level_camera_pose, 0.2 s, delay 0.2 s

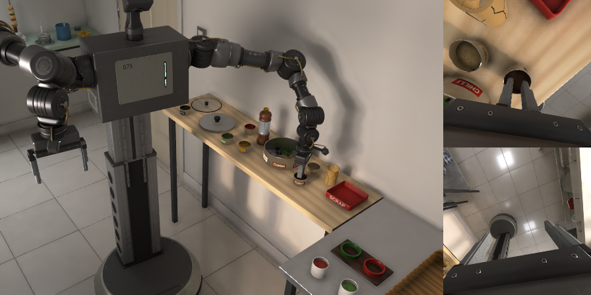R -397 707 950, 0 100 0, -86 0 -51, 110. L 387 1133 1562, 0 100 0, -44 0 -90, 18. Base. Camera 1185, 2 54 84, 100 -4 0
R401677488500600500414500449110 L597783640500600500456500410018 B500500500

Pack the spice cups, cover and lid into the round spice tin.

L597787640500600500455500410034
